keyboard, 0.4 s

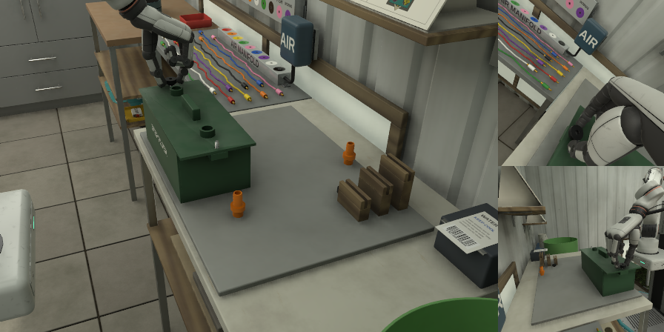R -194 450 1157, 0 100 0, 88 0 47, 13, tips 20 43 177, 22 90 178, 9 63 99, -14 59 88, -31 58 79. Base. Camera 612, 0 52 85, 100 0 0

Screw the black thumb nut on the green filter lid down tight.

> x2 thumb -17 5 0 index 18 -4 0
